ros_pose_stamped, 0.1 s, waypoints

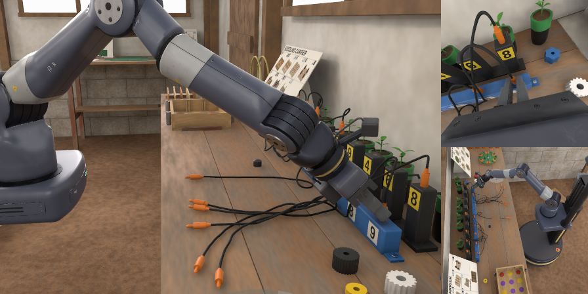R 733 -329 66, 73 1 -69, 1 -100 0, 11. Base. Camera 391 -924 373, 12 95 -30, 99 -12 0
pose: {position: {x: 0.7327, y: -0.3286, z: 0.0660}, orientation: {x: -0.918, y: -0.004, z: -0.396, w: 0.001}}
gripper: {position: 0.0108}
base: {forward: 0.0000, left: 0.0000, turn_left: 0.000}

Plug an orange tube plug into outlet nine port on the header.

pose: {position: {x: 0.7326, y: -0.3281, z: 0.0676}, orientation: {x: -0.925, y: -0.004, z: -0.380, w: 0.004}}
gripper: {position: 0.0005}
base: {forward: 0.0003, left: -0.0002, turn_left: 0.000}
